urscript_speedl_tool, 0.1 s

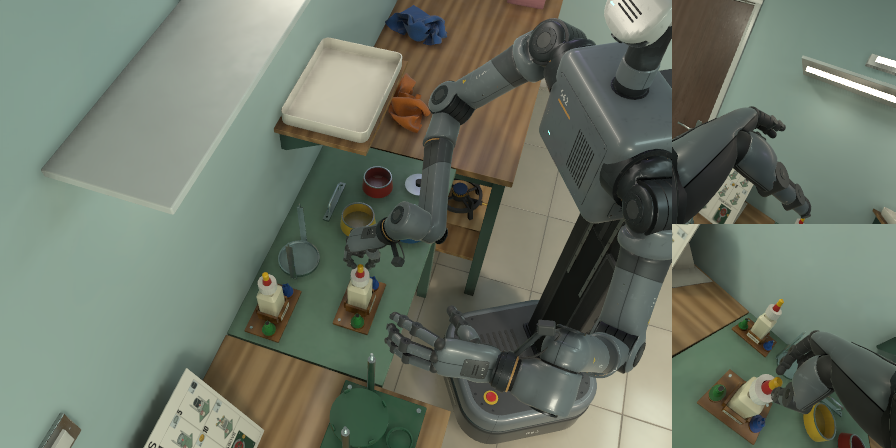R 23 1355 852, 0 100 0, -96 0 27, 8, tips 16 29 124, 25 64 125, 6 43 77, -13 41 66. L 119 956 492, -48 31 82, 86 36 37, 96, tips 17 13 122, 29 -106 124, 6 -107 125, -18 -107 121. Base. Camera 1564, -2 81 58, 100 3 0

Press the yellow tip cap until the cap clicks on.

speedl(in_tool([-0.002, 0.003, 0.029, 0.00, 0.00, 0.00]), a=5) # right
rq_move(232) # right
set_thumb([0.000, 0.000, 0.000]) # right
set_index([0.000, 0.000, 0.000]) # right
set_middle([0.000, 0.000, 0.000]) # right
set_ring([0.000, 0.000, 0.000]) # right
speedl(in_tool([0.000, 0.000, 0.000, 0.00, 0.00, 0.00]), a=5) # left
rq_move(0) # left
set_thumb([0.000, 0.000, 0.000]) # left
set_index([0.000, 0.000, 0.000]) # left
set_middle([0.000, 0.000, 0.000]) # left
set_ring([0.000, 0.000, 0.000]) # left
set_base([0.000, 0.000, 0.00])
